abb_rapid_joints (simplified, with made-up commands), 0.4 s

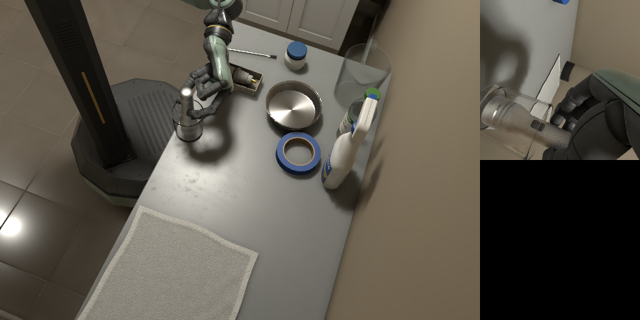R joints 57 -9 107 -66 -73 -4, 89 -433 978, -89 -24 -38, 28 -96 -5, 29, tips 20 31 148, 30 80 149, 7 78 150, -14 51 68. Torso joints 776. Camera -84 -980 1849, 23 38 -90, 91 -41 6
MoveAbsJ [56.9,-9.3,106.9,-66.3,-72.6,-3.7], v10, fine, tool0;
g_MoveTo 28.9;
Set_thumb [19.6,31.0,148.5];
Set_index [29.9,80.4,149.5];
Set_middle [6.9,77.7,149.9];
Set_ring [-14.2,51.3,67.7];
Set_torso [776.4];

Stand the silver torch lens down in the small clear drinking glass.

MoveAbsJ [55.6,-9.0,107.4,-66.5,-74.0,-3.8], v30, fine, tool0;
g_MoveTo 60.7;
Set_thumb [19.8,15.4,148.5];
Set_index [30.6,99.3,149.5];
Set_middle [7.9,96.3,150.0];
Set_ring [-13.9,48.0,78.7];
